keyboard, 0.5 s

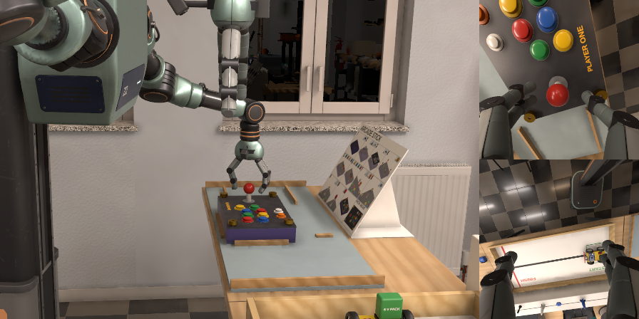R -8 115 834, 0 100 0, 2 0 100, 126, tips 0 -75 146, 12 74 147, -12 74 147. L 40 540 1905, 0 100 0, -96 0 28, 69, tips 0 44 145, 12 -43 147, -12 -42 146. Base. Camera 649, 1 23 97, 100 -2 0

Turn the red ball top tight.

L> d1 r10
